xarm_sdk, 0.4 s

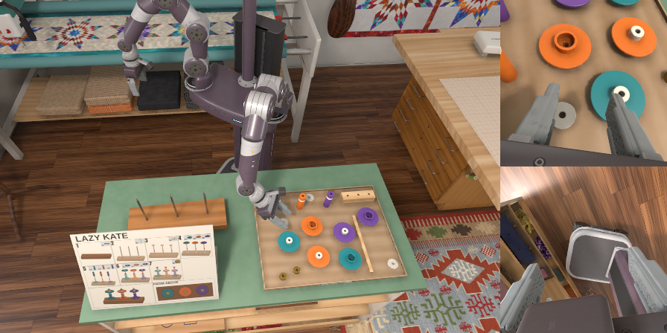R 205 -418 1031, 0 0 -100, -93 -38 0, 94. L 423 443 927, -15 69 -71, 98 22 1, 52. Base. Camera 993 588 2021, -53 -28 -80, -50 87 2
right.set_servo_cartesian([205.0, -417.9, 1030.7, 179.8, -0.1, -67.8])
right.set_gripper_position(850)
left.set_servo_cartesian([423.2, 442.6, 927.1, 179.4, -44.6, 103.2])
left.set_gripper_position(468)
base.move(0.0, 0.0, 0.0)

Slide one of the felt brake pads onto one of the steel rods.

right.set_servo_cartesian([204.9, -417.8, 1030.6, 179.9, -0.2, -67.8])
left.set_servo_cartesian([416.1, 440.6, 926.3, 178.5, -40.2, 112.0])
base.move(0.1, 0.2, 0.0)
